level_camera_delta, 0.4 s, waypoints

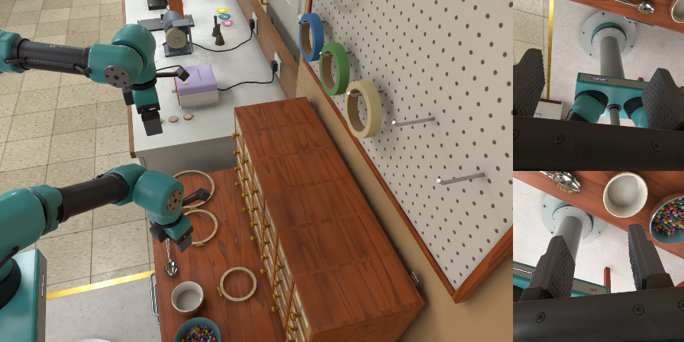R -197 821 530, 2 100 6, 79 2 -61, 53. L -262 619 756, 0 100 0, 33 0 -94, 94. Camera 1072, 0 73 68, 100 -1 0

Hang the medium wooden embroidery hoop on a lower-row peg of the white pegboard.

R466585583502470499489 L500500500
